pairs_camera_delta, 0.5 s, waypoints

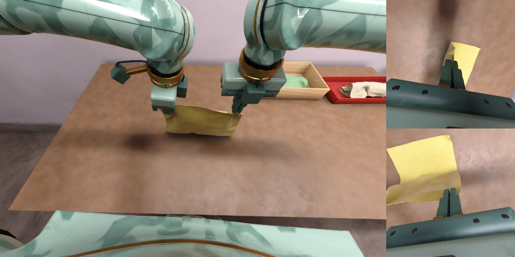R 116 -56 366, 1 43 90, 100 3 -3, 2. L -71 -55 390, -13 42 90, 5 -90 43, 2. Base. Camera 479, 0 -54 -84

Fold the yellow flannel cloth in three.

R: position x=+3 y=-34 z=+39 rotation rx=-2.0 ry=+0.3 rz=+0.4 grip=+1 | L: position x=+1 y=-33 z=+39 rotation rx=-2.0 ry=+0.4 rz=-0.2 grip=-1 | base forward=+0 left=+0 turn_left=+0.0
